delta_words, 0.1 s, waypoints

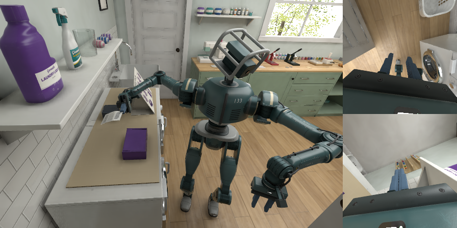R -236 501 767, 9 -8 -99, -16 -99 7, 0. L 380 675 376, -5 99 -10, -93 -1 36, 36. Base. Camera 1671, 2 55 83, 100 -4 0

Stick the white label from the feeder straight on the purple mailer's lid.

R right 5 near 19 ccw 2 L right 0 B500501480
